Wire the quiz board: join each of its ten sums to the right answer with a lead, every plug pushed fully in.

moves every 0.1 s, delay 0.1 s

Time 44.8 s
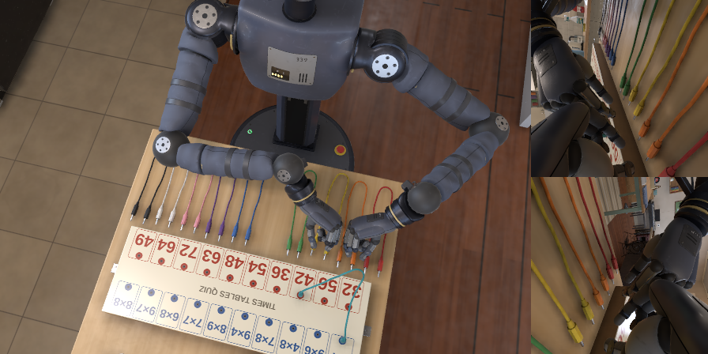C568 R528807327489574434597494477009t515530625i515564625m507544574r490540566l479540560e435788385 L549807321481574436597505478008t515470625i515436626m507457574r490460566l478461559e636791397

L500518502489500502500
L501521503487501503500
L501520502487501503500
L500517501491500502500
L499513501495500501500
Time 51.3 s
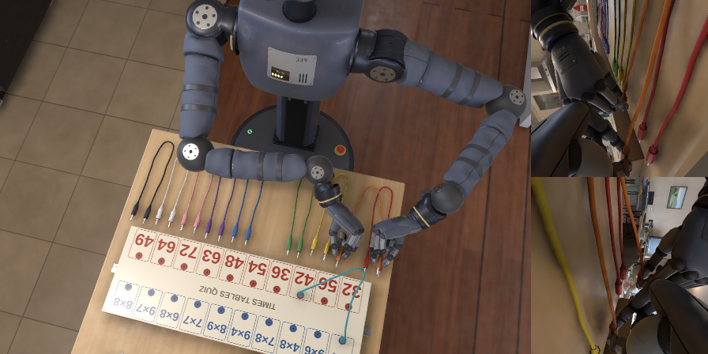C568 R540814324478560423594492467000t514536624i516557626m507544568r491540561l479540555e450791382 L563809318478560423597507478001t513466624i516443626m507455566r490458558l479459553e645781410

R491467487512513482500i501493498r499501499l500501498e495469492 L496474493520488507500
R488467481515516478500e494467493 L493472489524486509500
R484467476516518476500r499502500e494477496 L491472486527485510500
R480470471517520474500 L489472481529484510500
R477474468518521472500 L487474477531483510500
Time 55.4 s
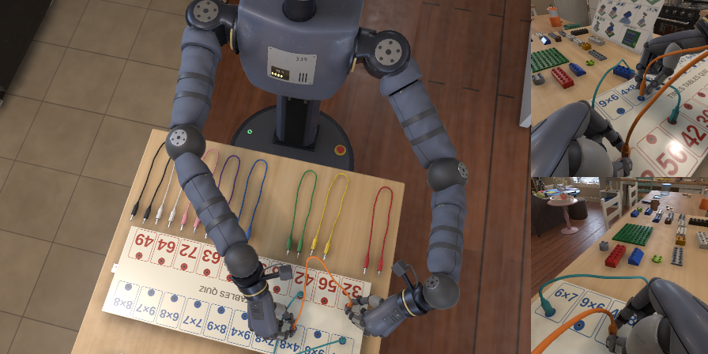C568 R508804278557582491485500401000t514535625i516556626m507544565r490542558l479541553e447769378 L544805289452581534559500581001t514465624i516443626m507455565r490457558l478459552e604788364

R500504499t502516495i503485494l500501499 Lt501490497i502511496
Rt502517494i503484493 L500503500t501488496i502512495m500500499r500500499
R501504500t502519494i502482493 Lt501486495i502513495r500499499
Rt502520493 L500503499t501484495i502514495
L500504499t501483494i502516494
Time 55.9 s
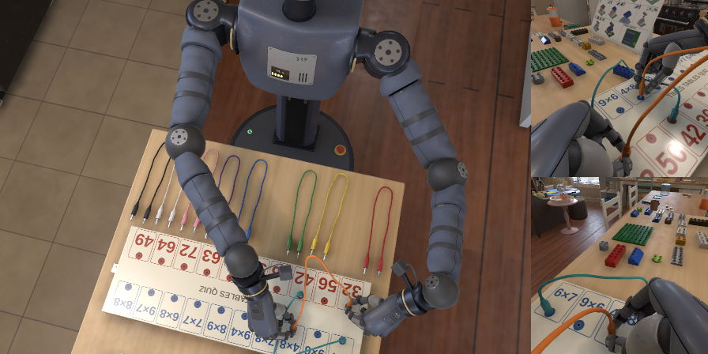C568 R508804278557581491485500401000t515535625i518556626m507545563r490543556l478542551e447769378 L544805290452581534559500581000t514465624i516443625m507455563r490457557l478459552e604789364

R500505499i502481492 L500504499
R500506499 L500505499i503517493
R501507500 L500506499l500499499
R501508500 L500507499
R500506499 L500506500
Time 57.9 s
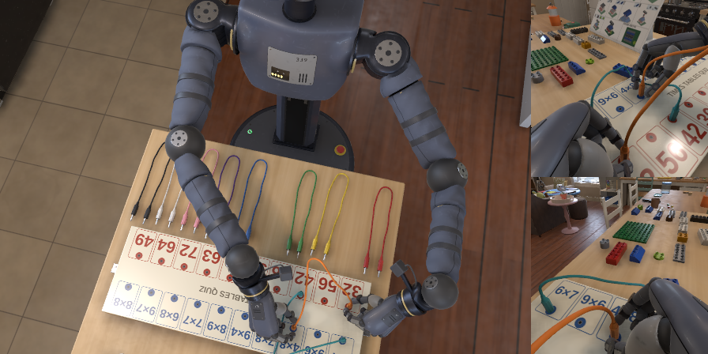C568 R509806278558581491484500401008t515531624i515563625m506544572r490541566l479540559e447770378 L544806290452581534559500581006t514468624i515439626m507455564r490457557l478458551e604789365

Rt500505500i500495500 Lt501496501i501506500
Ri500495500 Lt501495500i501507499l501501505
Rt500504500i501494500 Lt500498499i500504499
Rt501505499i501494498 Lt501487496i502514495m500500498r500499499l500499499
Rt502517494i503482493m500500498r500500498l500500498 Lt503476490i505525489m500500497r500500497l500500497
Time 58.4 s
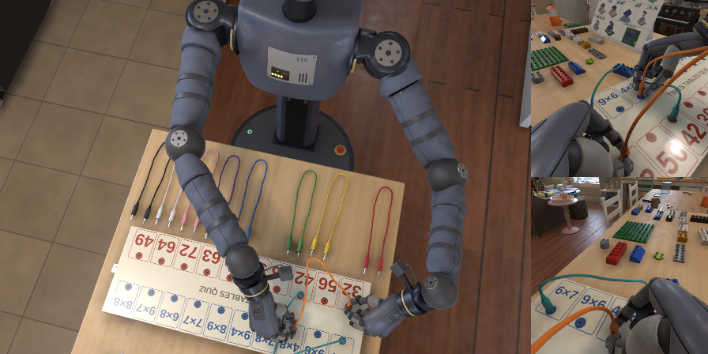C568 R509806278558581491484500401002t515534624i516559626m506544574r490541566l479540559e447770378 L544806290452581534559500581002t515466625i516442626m506456574r490460566l479461559e604789365

Rt503529488i505471486m500500497r500500497 Lt504469486i506531484m500500497
Rt504531485i506469484m500500497l501500497 Lm500500497r500500497l501499497
Rt504531486m500500497r500500497 Li506531484m500500497r500500497
R500503500m500500497r500500497l501501498 L500503500m500500497r500500497l501499498
R500506500t503523490i504476489m500500497r500500497l500500498 L500506500m500500497r500500497l500500498
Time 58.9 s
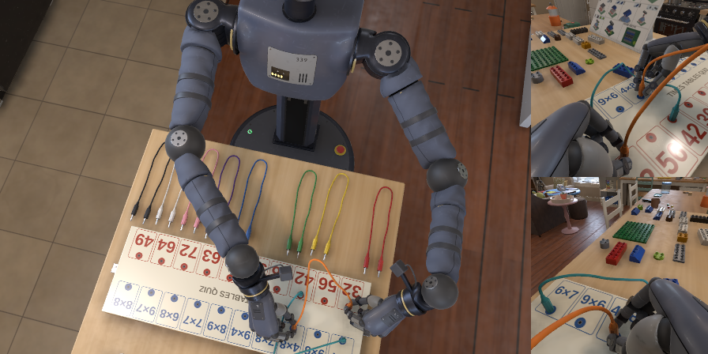C568 R509806278558581491484500401000t515537624i517557626m506544570r490541563l479540556e447770378 L544806290452581534559500581000t514464624i516444626m506456570r490460562l479460555e604789365

R500509501t502519493i503481492m500500497r500500497l500500498 L501509500
R500512500t503522491i504477490m500500497l500500498 L501512500m500500497r500499497l500500498
R500514500t503524490i504474488m500500497r500501497l500501498 L500514499
R500516499t503527488i505471486m500500497l500501498 L500516499t505471487m500500497l500499498
R500517499t503530486i506469484l500501498 L500517499
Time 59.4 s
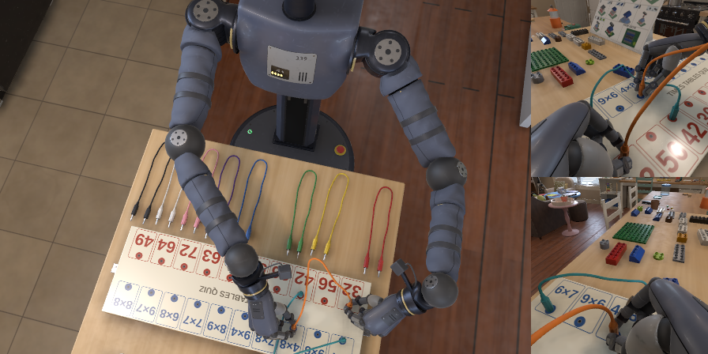C568 R508807278559580490484499401000t516537624i516557626m507544566r490541558l479540553e446771378 L544807290452581533559502581000t515463624i517444626m506456566r490459557l479460552e604790365

R501518500m500501498r499501499 L500515499m500499498r499499499
Rl500501499 L500515500
R501513499r499501499 L500513500
R501507499 L500507500r500498499
R501501499 L499501499
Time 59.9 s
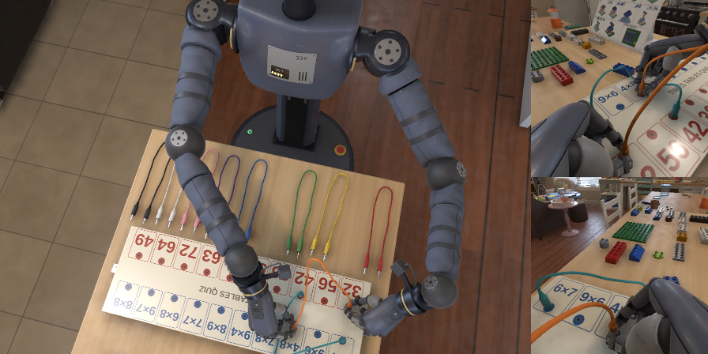C568 R508808278559580490484499401000t516537624i516557626m507545563r490542556l478542551e447772378 L544808290451581533558502581000t515463624i517443626m506455563r490458556l478459551e604791365

R501500499 L499500500
hold
hold
Rt503527488i505472486r500501499 L500501500
Rt502519493i504479492m500500499
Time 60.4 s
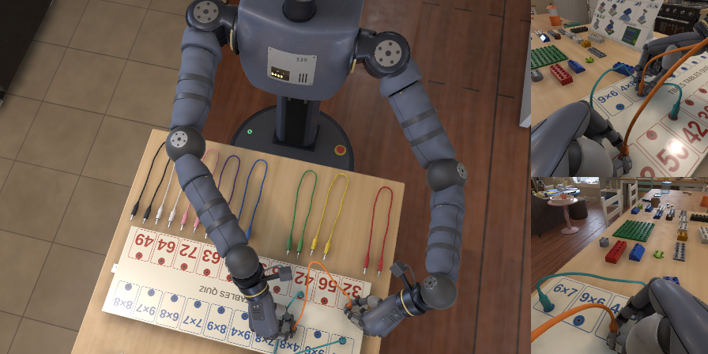C568 R508808278558581491484500401000t515537624i516557626m507545563r490543556l478542551e447771378 L544807290452581534559500581000t514463624i517443626m506455563r490457556l478459551e604790365

Rt502518493i503480492 Lt504477491i504524489
Rt501513496i502486495m500500502r500499502l500499501 Lt501492497i501509497
Rt501502499i501497498m500499504r500498506l501499503 Lt500501500i500499500
Rt500494500i500505499m500499507r500499506l501498507 Lt500502500i500498500
Rt500493500i499506499r500499507l500498504 Lt500503500i500497500
Ri499506500l500499502 Lt500504500i500496500
Ri499503500m500500502r500499503l500500502 Lt501505500i499494499m500502503r500502504l500500503
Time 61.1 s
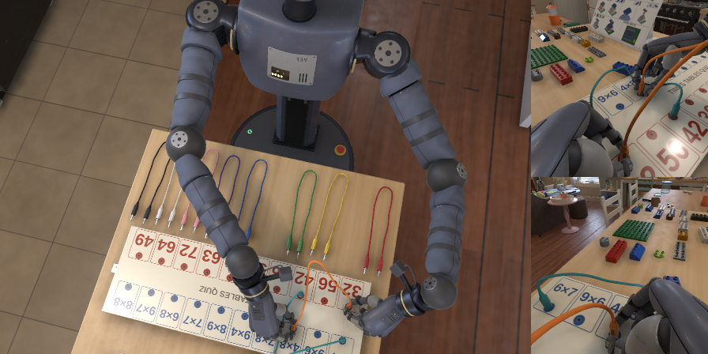C568 R508808278558581491484500401006t515532624i516561625m507544569r490541562l478540556e447771378 L544808290452581535559500581004t514466624i516440626m506455563r490457556l478459551e604790365

Rt500499500m500500502r500500502 Lt501503500i499496499m500501503l500501503
Rm499500502 Lm500501507r500502507l501502506
Rm499500502l501500501 Li499500500m500499505r500500504
R500498500t500501500m500500502 L500499500m500500503r500500504l500500503
R497493502m500500502 L502494499i500501500m500500502l500500502
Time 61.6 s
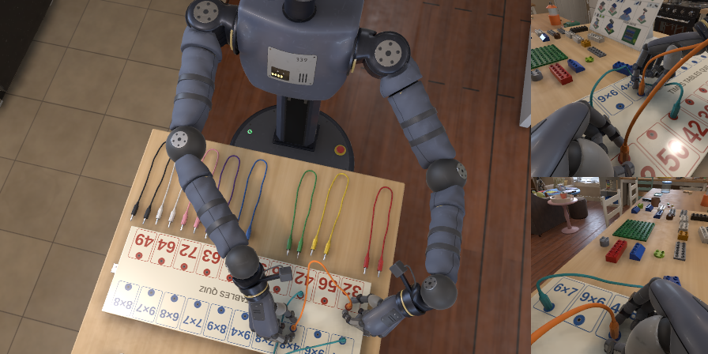C568 R508808278558581491484500401010t515529624i515564625m506544572r490541566l478540558e447771378 L544808290452581534559500581010t515470624i515435625m506456569r490459562l479461557e604790365

R494486504l500499501 L504489498m500500502r500500502l500500502
R492479507499499501500m500500501e483488503 L506484498499500500500m500500502
R492474511498497503500l500500501e480483503 L508479499497502499500m500500502r500501501
R497471519495493507500 L510475502492506497500m500500502r500501501
R503470527491488512500 L512473506486510495500m500500502
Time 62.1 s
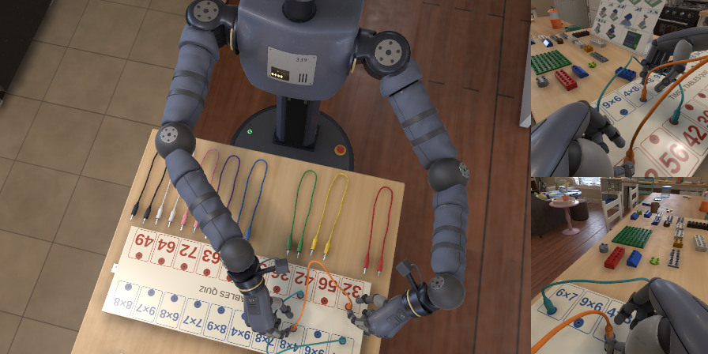C568 R506800281557582491486498401009t515530624i515564625m506544574r490541566l478539560e440766379 L546801289453582533560501580009t515470624i515436625m506457572r490459565l478461559e604787364

R511473534488482517500 L515472513480514494500
R518479540486478521500t500499500 L517473519476517493500e523493512
R525486543483476524500 L518480527473520491500e529497519
R531493544481474526500 L518488533471522490500e533501525
R535501543481472528500 L517498536469522490500
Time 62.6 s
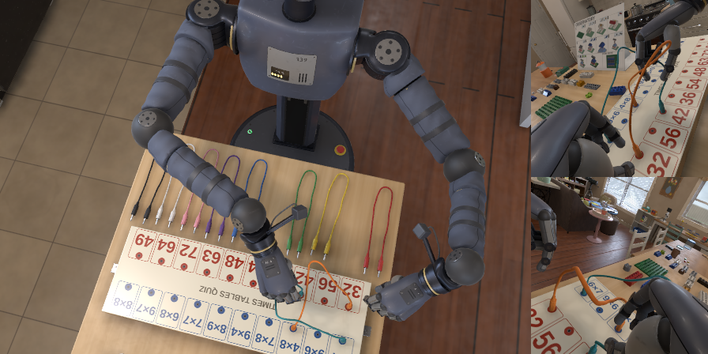C568 R512787299530594484524476406009t515530624i515564625m506544574r490541566l478539560e430756382 L555788296471595508580520556009t515470624i515436625m506457574r490460566l479461559e615783369

R537508541481472529500e514480498 L516507537468523490500
R537514536481472528500 L514516534469523490500
R537518532481473526500 L511522530470522490500
R534523525483476524500 L508526524473520491500
R530526518485478522500 L505528518476518492500
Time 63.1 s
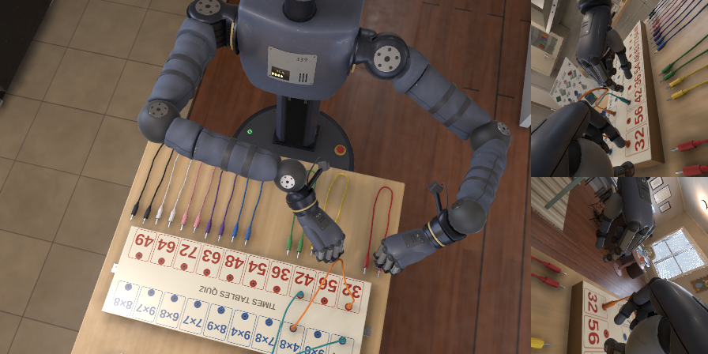C568 R530792319495589455579476444010t515530624i515564625m506544574r490541566l478539560e437747381 L564793313483590460598520505009t515470624i515436625m506457574r490460566l479461559e634785390

R526526510488482518500 L504528512480515493500
R521524505491486513500e521516494 L503525507485512495500
R516520501494492507500e514527494 L501519504491507497500
R511516499498497503500e508527496 L500514501496503499500
R504509499e504516498 L499508501
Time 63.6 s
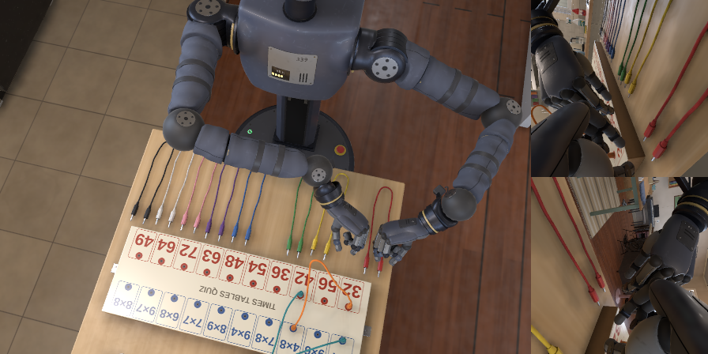C568 R543805324487575435596494474010t515530624i515564625m506544574r490541566l478539560e449753378 L566805318480575437597506476009t515470624i515436625m506457574r490460566l479461559e642784403

hold
R500499500
hold
hold
hold
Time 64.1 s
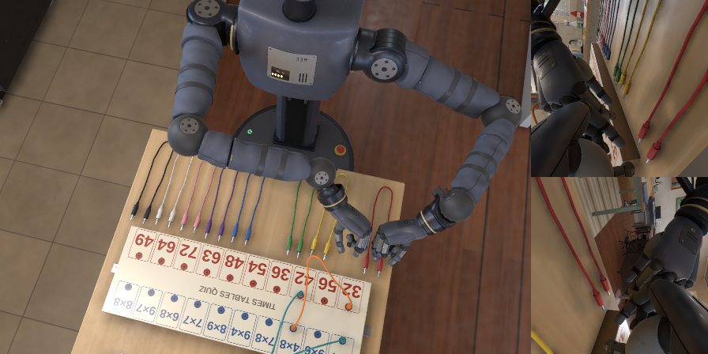C568 R545807324487574435597495475010t515530624i515564625m506544574r490541566l478539560e451757378 L566807318479574436597505475009t515470624i515436625m506457574r490460566l479461559e642784404

L500500500
hold
hold
hold
hold
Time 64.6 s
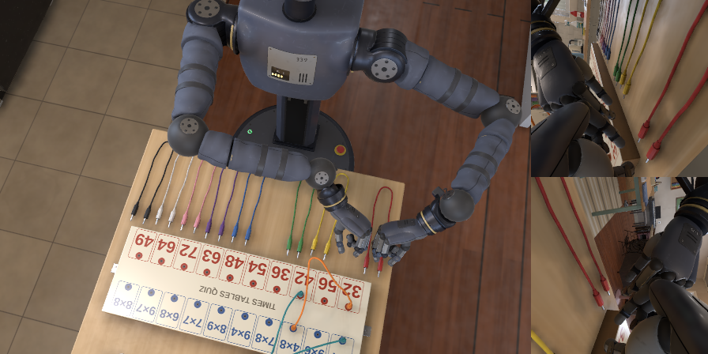C568 R545807323487575435597495475010t515530624i515564625m506544574r490541566l478539560e451756378 L566807318479574436597505475009t515470624i515436625m506457574r490460566l479461559e642784404

hold
L500509500494500501500
L500518500489499503500
L500522501487499503500
L500520501487499503500
L500516501491499502500
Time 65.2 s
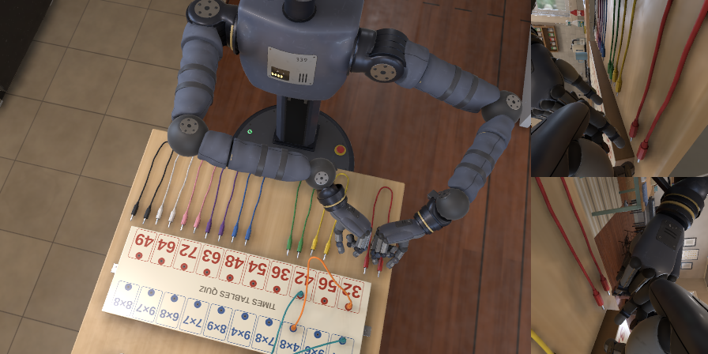C568 R545807323487575435597495475010t515530624i515564625m506544574r490541566l478539560e451756378 L566813318478565427597505475009t515470624i515436625m506457574r490460566l479461559e643785409

L500512501496499501500
L500508500
L500505500
L500503500500500500500t501500501
Lt502500501
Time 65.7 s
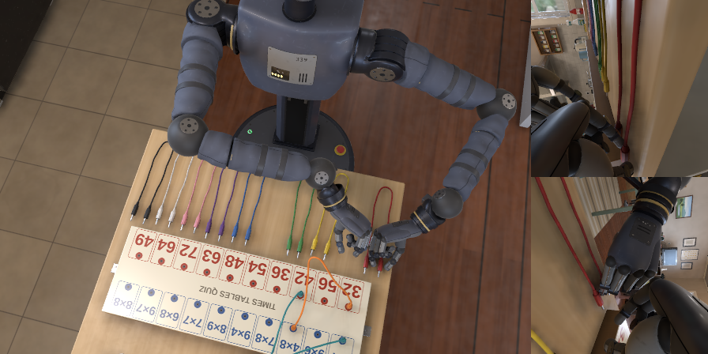C568 R545807324487574435597495475010t515530624i515564625m506544574r490541566l478539560e451756378 L566819318477557421597505476009t513470624i515436625m506457574r490460566l479461559e643790413

Lt502497500i500504499
Lt503492498i501510498m500500497r500500498l500500498
Lt503491498r500500497l501500497
Lt503495499i501504499m500500497r500500497
Lt502498500m500500497r500500497l501499498
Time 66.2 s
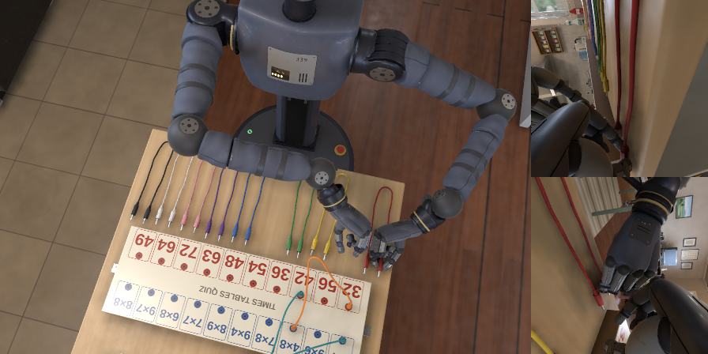C568 R545807323487575435597495475010t515530624i515564625m506544574r490541566l478539560e451757378 L566819318477557421597505476001t514465623i516441625m507457572r490460564l479461558e643791414

R500500500 Lt502494499i501507498m500500497r500500497l500500498
Lt502492497i501509497m500500497r500500497l500500498
L502497500t502492497i501510497m500500497r500500497l500500498
R501500499499499500500 L505491499t502491497i502510497m500500497r500499497l500499498
R510501497498499500500e507510499 L515487496t501492498i501508498m500500497l500499498
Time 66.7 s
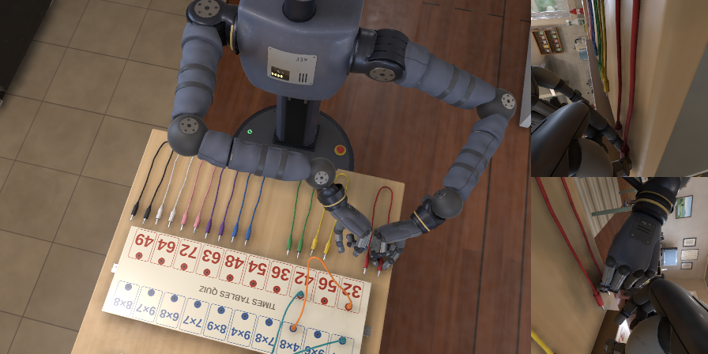C568 R545807324487575435597495475010t515530624i515564625m506544574r490541566l478539560e451757378 L566818318477557421597505476000t514464623i516442624m507456567r490460560l479460554e643790414

R521504495496499501500e519519498 L525488494t501496499i501504499m500500497l500499498
R529509494496499501500e527529499 L529492494t501497499i500502499m500499499r499499499
R531512493496499501500e529533501 L528495494r499498500
R520509495497500501500e520523502 L517497496m500500501l500500501
R506503498498500500500 L505499498m500500501
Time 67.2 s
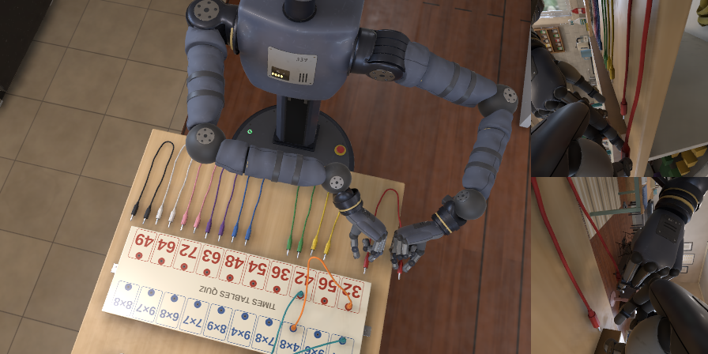C568 R556810320487571430597495477010t515530624i515564625m506544574r490541566l478539560e461768377 L578813315477557421597506475002t515465623i516442625m507456564r490458557l478459552e644790416

Lt500497500r500500501
Li501504499m500500501
R500500501
hold
hold
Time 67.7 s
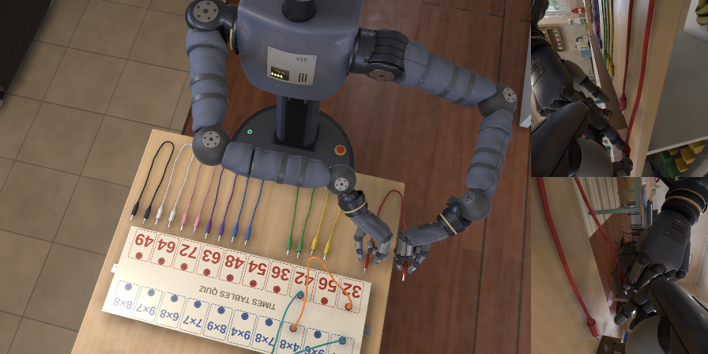C568 R557811320487569429597495477010t515530624i515564625m506544574r490541566l478539560e463770378 L580813314477557421597505475002t514465624i516442625m507456565r490458559l478459553e644790416

L500501500
hold
hold
hold
R500506500496502501500e501513502
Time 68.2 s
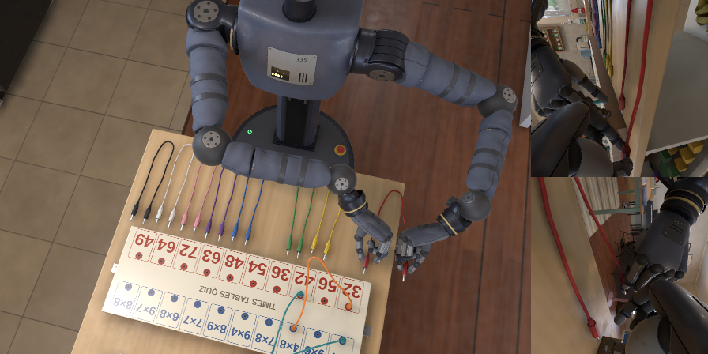C568 R558811320487569429597495477010t515530624i515564625m506544574r490541566l478539560e463770378 L580813314477557421597505475002t514465624i516442625m507456566r490458559l478459553e644790416

R500511500492503502500e504526504
R501513501491503503500e506528505
R501513501491503503500e506527506
R500512501494503501500e505524506
R500510501497502500500e503518505
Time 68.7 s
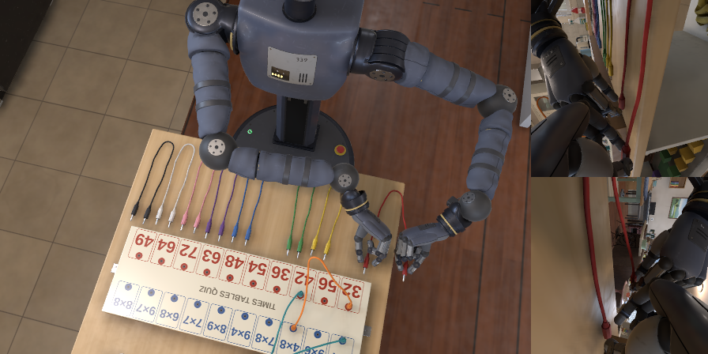C568 R558817320481559422596495473010t515530624i515564625m506544574r490541566l478539560e465781379 L580813314477557421597505476002t514465624i516442625m507456566r490458559l478459553e644790416

R500507500e502513504
R500505500499500501500e501512504
Re500506502
Lt499496498
Rt503503500i500498500
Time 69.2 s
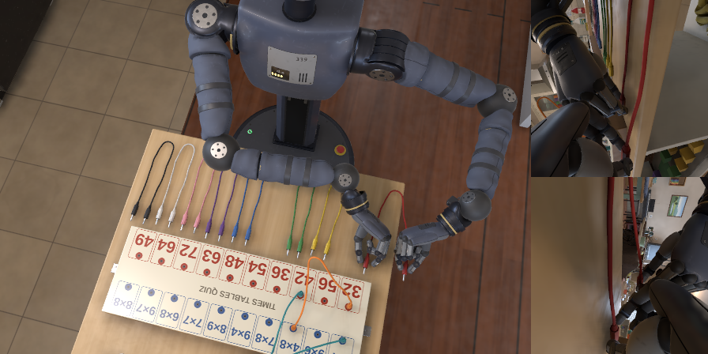C568 R558819320479557420596495472010t512530624i515564625m506544574r490541566l478539560e466788382 L580813314477557421597505476002t514465624i516442625m507456566r490458559l478459553e644790416

Rt503508498i501493498m500500498r500500498l500500498
Rt504513497i502488497m500500497r500500497l501500497
Rm500500497r500500497
R499501499m500500497r500500497l501501497 L500499500t501497500
R498495499501500499500t502507498i501491497m500500497r500500497 L499494500
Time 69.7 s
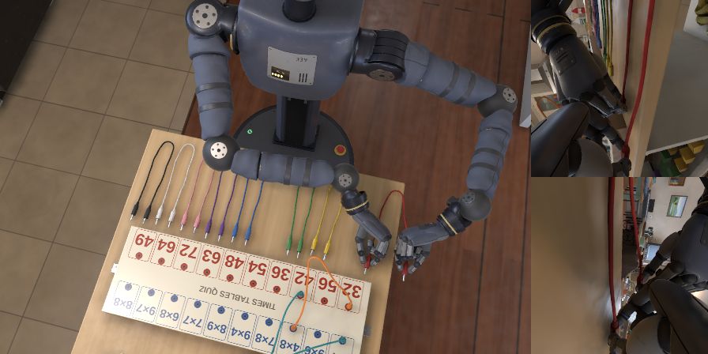C568 R558819320480557420596495472000t514537623i516560624m507544571r490540563l479539557e466788381 L580813314477557421597505476001t513465623i516442625m507456566r490458559l478459553e644790416

R497487499502501498500m500500497r500500497l500500498 L498488499501499500500
R495477497504504495500t501506498i501494498m500500497r500500497l500500498 L497481498506497502500e505478493
R493471495506506492500t500502500i500498500m500500497l500500498e495483495 L495476498511494504500
R489472493508508489500t500501500i500499500m500500497r500501498l500501498e491479494 L491476496513493504500
R486475491509509488500m500500499e489477494 L489478495514493505500e501473484
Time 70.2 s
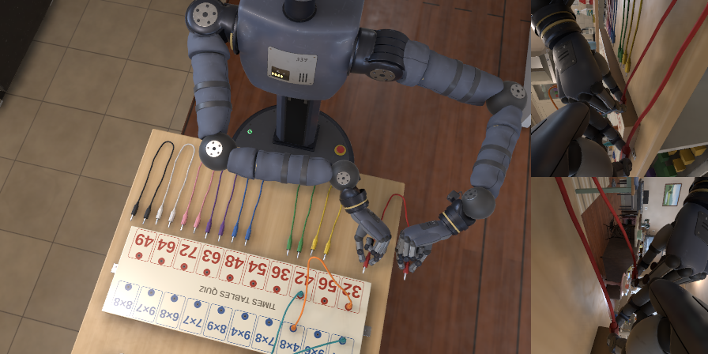C568 R555809318480564426593488465001t515536623i516560624m507544566r490540559l479540553e465784380 L578805314479565427598511483001t513465624i516442625m507456566r490458559l478459553e646781413

R485476490510510487500t500503499i501497499r500502499e488477495 L490479494514492505500t501495499i500504499e496495484
R482477488511511486500r500501500e486477496 L487481493516491506500t501496499e490517479
R479479486511511485500m500500501l500500501e483477497 L484481491518490506500e483527470
R476479484512512484500e480475498 L481480489519489507500e478525465
R468479479515515480500e476471499 L475479487523487508500e472519458
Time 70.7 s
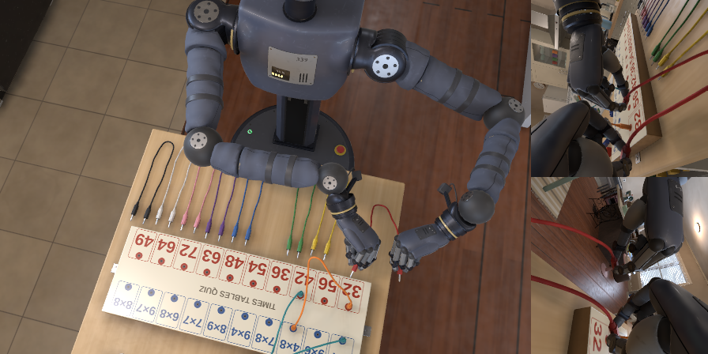C568 R546797313487582444579474444001t515536623i516559624m507544566r490542558l478541553e457771378 L571795310483583447597523504001t513465624i516442625m507456566r490458559l478459553e642781402

R460479475518518476500e471468502 L469479484528484509500e483509474
R455481472520519474500e470477504 L464483481530482510500e463502451
R452484470520520473500e472495504 L462486480532482510500t502495499i501505499e474506470
R452491470520520473500e476509504 L460493480532483511500t502494498i501506498e459500459
R452496471519519474500e480514504 L463497479530483510500t501492498i501508498m500500499r500500499l501500499
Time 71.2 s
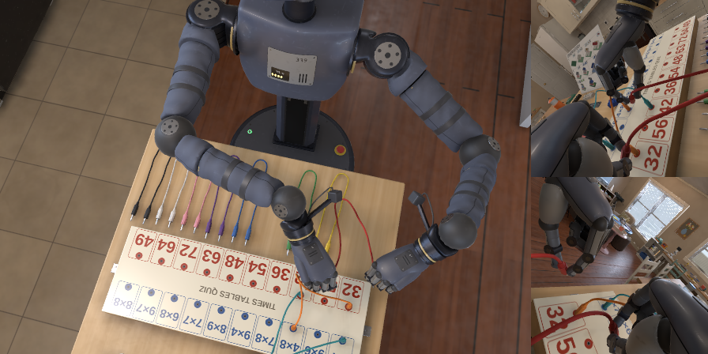C568 R524788299516596476539471413001t514536623i516559624m507544566r490542558l478541553e443760379 L553787303476597490584526548001t514465624i516442625m507456566r490458559l478459553e625785378

R453501472518518476500e484512504 L463505481528484510500t501494498i501506498
R455507473516517478500 L467510483526485509500t501495499i501505499
R460511476514515481500 L472515485522487508500t501494498i501506498
R465516480512512484500 L477519487518489506500t501493498i501507498m500499499r500499499
R472520484508509488500 L483522491513492504500t501494498i500506498
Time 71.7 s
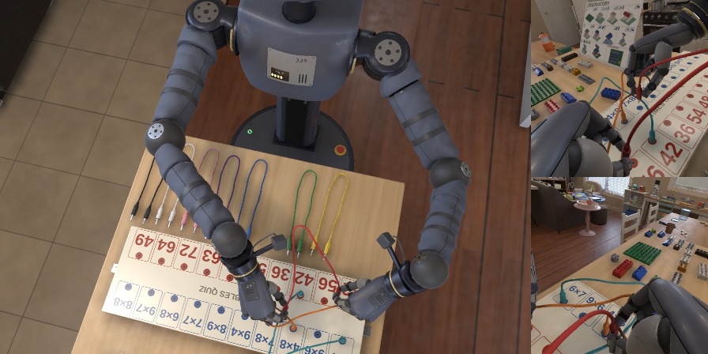C568 R501791286551586494501493400001t514536623i516559624m507544566r490542558l478541553e435767380 L535791295458586528564507576000t514464624i516442625m507456565r490458558l479459552e605786363

R480522488505506492500 L489522495509494503500t501496499i500504499
R489521493 L495519498t502496499i501505499m500501501r500500501
R496518497t501503499 L498515499r500501501l500500501
R499510500 L500508500t502495499
Ri500497500
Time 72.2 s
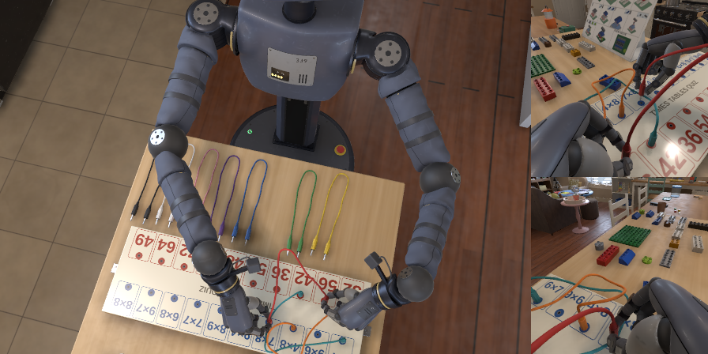C568 R494801281559581496494500400001t515536623i516559624m507544566r490542558l478541553e436774381 L530801293453581534559500581001t515465624i516442626m507456565r490458558l478459552e600790362

R499500500t501503500
L500500500
Ri500496499
Rt500504499
Rt500505499i500496499
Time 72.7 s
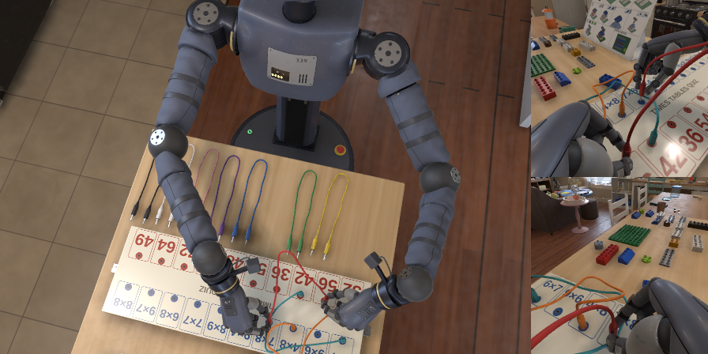C568 R494801281558581496494499400001t515536624i516559625m507544566r490542558l478541553e435775381 L530801293453581534559500581001t515465624i516442626m507456565r490458558l478459553e600790363

hold
Ri501495499
hold
hold
hold
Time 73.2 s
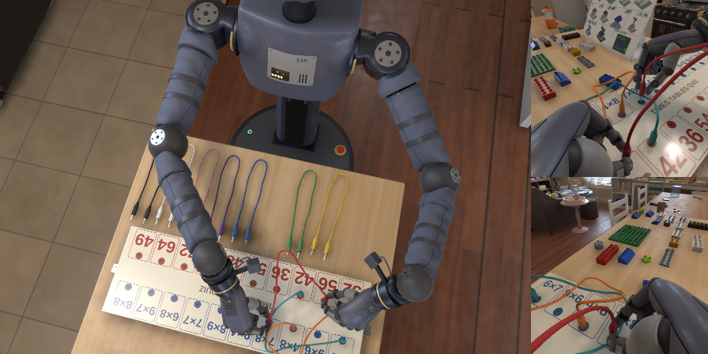C568 R494801281558581496494499400000t515536624i516559625m507544566r490542558l478541553e436774381 L530801293453581534559500581001t515465624i516442626m507456565r490458558l478459553e600790363

hold
R504500499
R508501497
R510502496
R509502496
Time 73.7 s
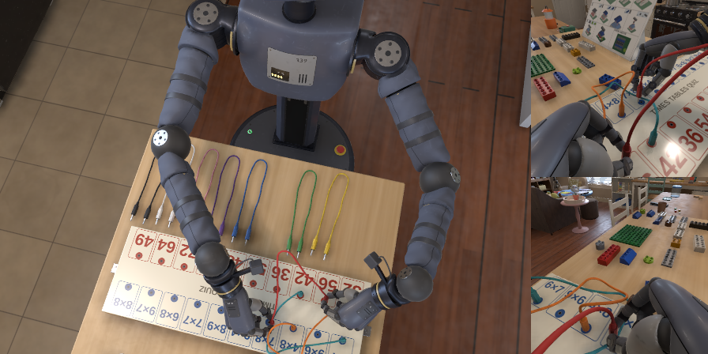C568 R496802280558581496494500400000t514536624i516559625m507544566r490542558l478541553e437774381 L530801293453581534559500581001t515465624i516442626m507456565r490458558l478459553e600790363

R505502498
R501501500
R496501502
R492500504
R490499504
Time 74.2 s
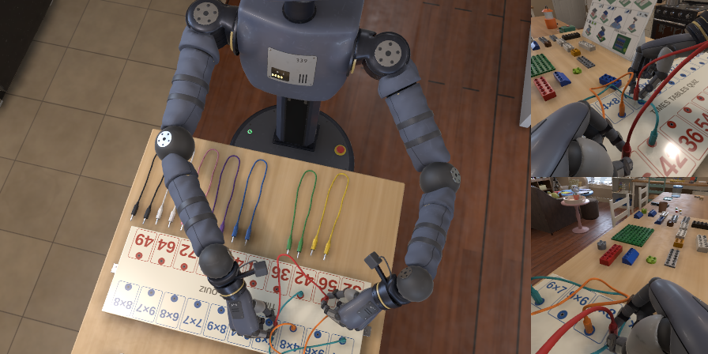C568 R497803280558581496494499400000t514536624i516559625m507544566r490542558l478541553e440774380 L530801293453581534559500581001t515465624i516442626m507456565r490458558l478459553e600790363

R491498504
R494498503
hold
R500500500501500500500
hold
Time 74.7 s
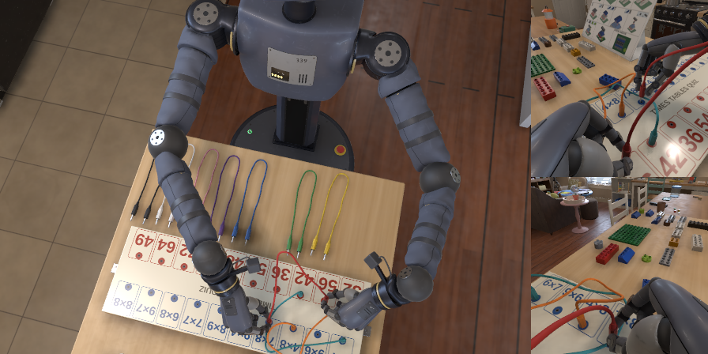C568 R494802281558581496494500400000t514536624i516559625m507544566r490542558l478541553e435775381 L530801293453581534559500581001t515465624i516442626m507456565r490458558l478459553e600790363

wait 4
R499499500
hold
hold
hold
R501493500
R502486500e500488499
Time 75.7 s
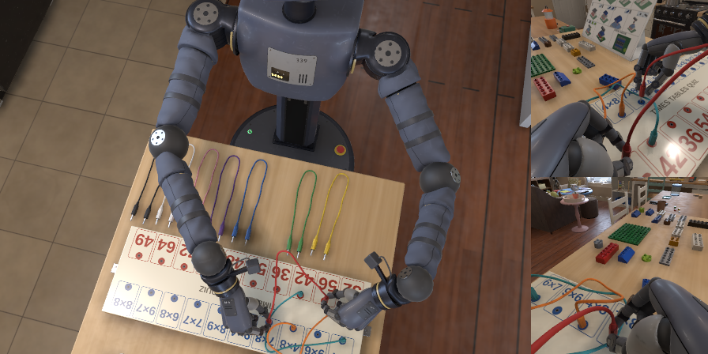C568 R494802281558581496494500400000t514536624i516559625m507544566r490542558l478541553e436775381 L530801293453581534559500581001t515465624i516442626m507456565r490458558l478459553e600790363

R503478500e501485499
R501475500
R496480502
R490489504
R487502504
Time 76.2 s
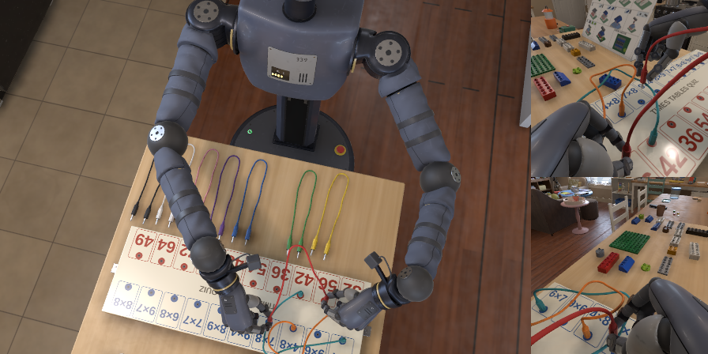C568 R494792281558581496494500400000t514536624i516559625m507544566r490542558l478541553e436769380 L530802293453581534559500581001t515465624i516442626m507456565r490458558l478459553e600790363

R489514503
R496524501
R502528499
R512520496 L500500500
R519509494
